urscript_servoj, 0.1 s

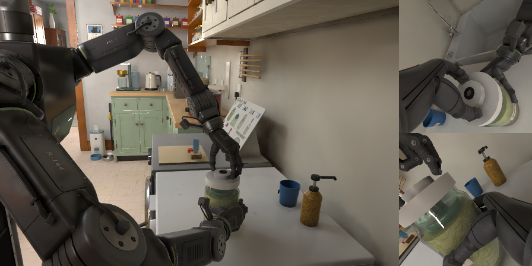R joints 44 39 -83 82 -140 -20 -82, 532 -33 927, -2 99 -17, 100 2 0, 81, tips 13 -16 100, 18 93 103, 4 90 105, -10 89 102, -24 85 87. L joints 120 7 -145 97 97 -7 33, 530 -25 1027, 0 0 -100, -60 80 0, 58, tips 13 -4 105, 20 -74 105, 6 -75 105, -9 -34 55, -18 -33 49. Torso joints 815. Base. Camera 314 -678 1324, 21 94 -26, 98 -21 2
servoj([0.7617, 0.6842, -1.4484, 1.4230, -2.4367, -0.3407, -1.4351]) # right
rq_move(0) # right
set_thumb([0.013, -0.016, 0.100]) # right
set_index([0.018, 0.093, 0.103]) # right
set_middle([0.004, 0.090, 0.105]) # right
set_ring([-0.010, 0.089, 0.102]) # right
set_little([-0.024, 0.085, 0.087]) # right
servoj([2.0909, 0.1146, -2.5292, 1.6929, 1.6970, -0.1199, 0.5825]) # left
rq_move(70) # left
set_thumb([0.013, -0.004, 0.105]) # left
set_index([0.020, -0.074, 0.105]) # left
set_middle([0.006, -0.075, 0.105]) # left
set_ring([-0.009, -0.034, 0.055]) # left
set_little([-0.018, -0.033, 0.049]) # left
set_torso([0.815])
set_base([0.000, 0.000, 0.0000])

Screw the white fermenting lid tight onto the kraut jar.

servoj([0.7630, 0.6864, -1.4480, 1.4290, -2.4351, -0.3336, -1.4351]) # right
rq_move(2) # right
set_thumb([0.012, -0.008, 0.102]) # right
set_index([0.017, 0.085, 0.106]) # right
set_middle([0.004, 0.083, 0.106]) # right
set_ring([-0.010, 0.084, 0.104]) # right
servoj([2.0086, 0.1996, -2.3485, 1.7654, 1.1082, -0.4811, 1.3277]) # left
set_thumb([0.013, -0.003, 0.105]) # left
set_index([0.020, -0.075, 0.105]) # left
set_middle([0.006, -0.074, 0.105]) # left
set_little([-0.018, -0.033, 0.050]) # left
set_torso([0.814])
